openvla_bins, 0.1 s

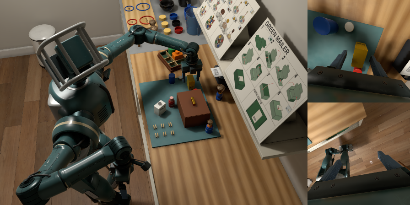R -101 291 1276, 4 69 73, -4 73 -68, 110. L 209 -131 1941, 4 69 73, 99 -14 8, 69. Base. Camera 2242, -4 -69 -73

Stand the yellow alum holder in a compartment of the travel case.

128 128 128 128 128 128 255 128 128 128 128 128 128 165 128 128 128
